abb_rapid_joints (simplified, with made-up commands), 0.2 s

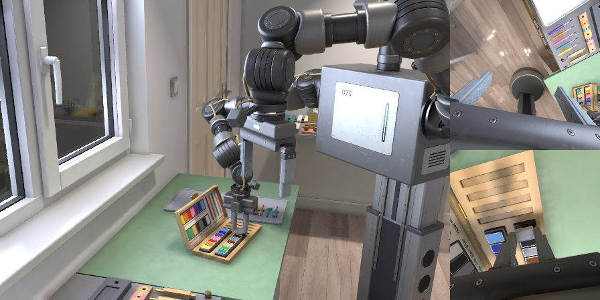R joints 54 59 -94 127 -71 -35 121, 292 -345 50, 0 0 -100, -52 85 0, 30. L joints 128 10 -128 75 -72 44 149, 598 178 457, 0 0 -100, 0 -100 0, 110. Torso joints 807. Base. Camera 1089 809 756, -51 -81 -29, -85 53 2
T_ROB_R: MoveAbsJ [54.0,59.3,-94.2,127.3,-70.6,-35.5,120.8], v10, fine, tool0;
T_ROB_R: g_MoveTo 30.2;
T_ROB_L: MoveAbsJ [128.4,10.1,-127.8,75.1,-71.9,43.9,149.2], v10, fine, tool0;
T_ROB_L: g_MoveTo 110.0;
Set_torso [807.5];
Set_base [0.0,0.0,0.0];

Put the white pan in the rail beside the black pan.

T_ROB_R: MoveAbsJ [53.1,58.9,-94.3,126.4,-69.7,-36.1,120.0], v30, fine, tool0;
T_ROB_R: g_MoveTo 27.3;
T_ROB_L: MoveAbsJ [128.4,10.1,-127.9,75.1,-71.9,43.9,149.1], v10, fine, tool0;
Set_base [0.0,-0.1,0.0];
